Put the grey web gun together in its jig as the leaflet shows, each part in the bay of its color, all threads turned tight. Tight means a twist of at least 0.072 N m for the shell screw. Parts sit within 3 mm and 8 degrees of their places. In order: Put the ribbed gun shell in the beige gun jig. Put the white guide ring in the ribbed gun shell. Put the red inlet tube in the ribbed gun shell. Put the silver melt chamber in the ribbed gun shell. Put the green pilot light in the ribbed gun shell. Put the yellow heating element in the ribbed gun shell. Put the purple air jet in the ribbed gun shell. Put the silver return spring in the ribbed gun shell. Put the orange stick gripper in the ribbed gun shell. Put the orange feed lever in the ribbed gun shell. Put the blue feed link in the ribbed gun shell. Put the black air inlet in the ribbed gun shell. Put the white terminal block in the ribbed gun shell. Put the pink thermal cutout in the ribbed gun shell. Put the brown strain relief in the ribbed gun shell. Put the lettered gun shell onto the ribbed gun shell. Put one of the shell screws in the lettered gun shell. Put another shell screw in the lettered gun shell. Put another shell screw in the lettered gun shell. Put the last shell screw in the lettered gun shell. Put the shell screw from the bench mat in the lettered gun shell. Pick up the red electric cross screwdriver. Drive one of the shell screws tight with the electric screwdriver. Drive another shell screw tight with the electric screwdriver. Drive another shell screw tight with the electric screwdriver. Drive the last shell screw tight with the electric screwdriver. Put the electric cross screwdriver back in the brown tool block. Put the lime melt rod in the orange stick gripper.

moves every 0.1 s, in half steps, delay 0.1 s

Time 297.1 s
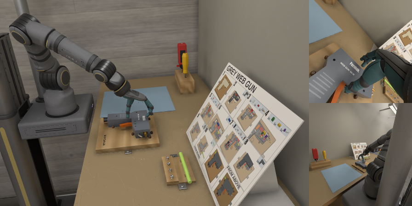C524 R476618478500600501599500511067t513493604i516586605m505559598e383536490

Rm500494481
Ri499500500m501498491
Rm501499495
hold
B498496500
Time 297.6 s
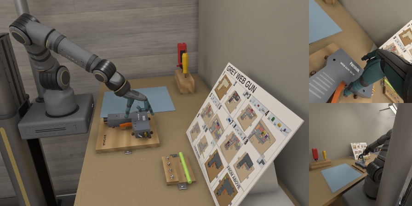C524 R476618478500600501599500511061t513489603i513589604m505537564e383536490

B494488500
B490478500
B486470500
B482462500
B479455500
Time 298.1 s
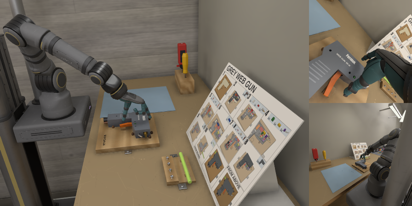C524 R473618470500600501599500511060t513489603i513589604m505537562e380536482

B476449499
B474444499
B472440500
B471437500
B470436500
